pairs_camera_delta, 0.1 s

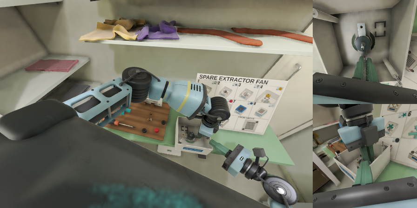R 256 177 472, -58 -41 71, 80 -44 40, 0. L 226 158 539, 0 67 74, 47 -66 59, 8. Base. Camera 1419, 0 -67 -74

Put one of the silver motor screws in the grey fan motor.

R: position x=+1 y=+1 z=+1 rotation rx=-0.4 ry=+0.2 rz=-0.1 | L: position x=+0 y=+7 z=+7 grip=-8 | base forward=+0 left=+0 turn_left=+0.0
